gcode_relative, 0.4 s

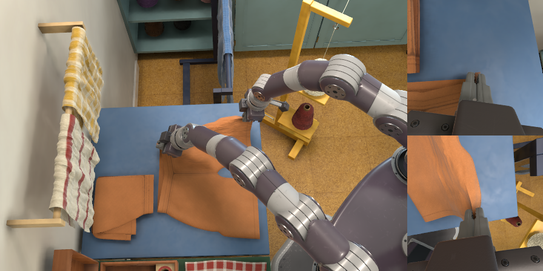R 559 -80 887, 19 8 -98, 67 -74 7, 5. L 724 171 857, 56 21 -80, 45 -89 8, 5. Base. Camera 191 477 2246, 29 -28 -91, -76 -65 -5

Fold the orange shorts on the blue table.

T1 G91 G1 X-26.9 Y28.2 Z46.4 A-2.8 B-1.9 C0.0 S4.2
T2 G91 G1 X-14.2 Y16.7 Z27.3 A-4.0 B-1.7 C2.3 S4.5
